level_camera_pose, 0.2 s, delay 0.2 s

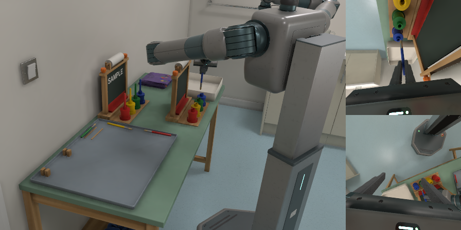R 504 482 1861, 0 100 1, -77 0 -64, 128. L 213 671 1884, 2 70 72, -100 -1 3, 10. Base. Camera 1671, 3 46 89, 100 -6 0
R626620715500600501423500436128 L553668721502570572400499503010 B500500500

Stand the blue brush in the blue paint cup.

L556674727503564577400500503006
